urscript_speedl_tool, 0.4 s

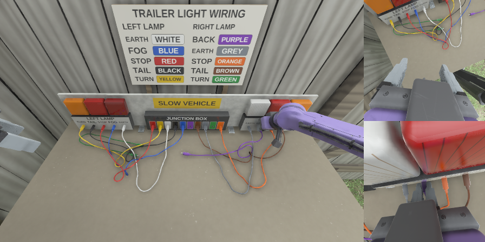R 373 561 492, 0 86 51, 100 1 -1, 11. L -403 322 249, 21 92 32, 83 1 -55, 80. Base. Head 0 46. Camera 625, 0 72 69, 100 0 0

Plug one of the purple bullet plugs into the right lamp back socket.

speedl(in_tool([0.001, -0.001, 0.001, 0.00, -0.01, 0.00]), a=5) # right
rq_move(192) # right
speedl(in_tool([0.000, -0.001, -0.001, 0.00, 0.00, 0.00]), a=5) # left
rq_move(37) # left
set_base([0.000, 0.000, 0.000])
set_head([0.00, 0.00])
